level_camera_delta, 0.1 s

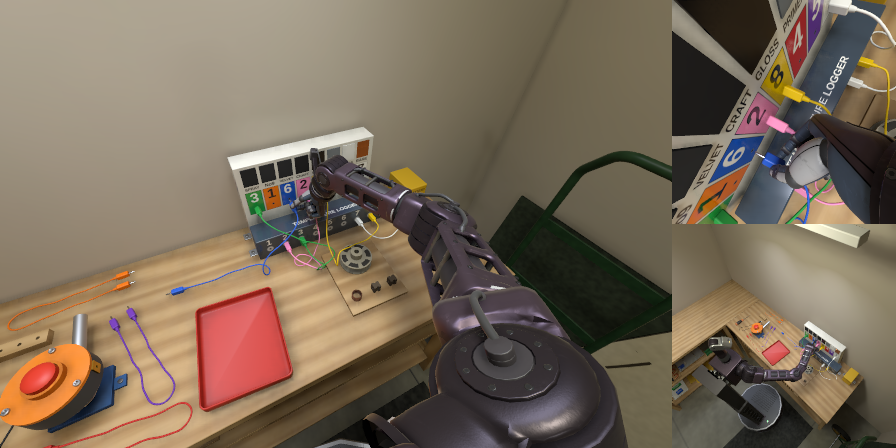R -101 516 572, -84 53 8, 51 75 42, 3, tips 13 28 104, 13 48 106, 5 38 52, -8 36 47, -18 35 43. Base. Head -37 46. Camera 638, 1 71 70, 100 -1 0

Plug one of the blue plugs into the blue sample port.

R497500504500500500497t501513496i502487495m500500500r499499500l500500500 B500500500
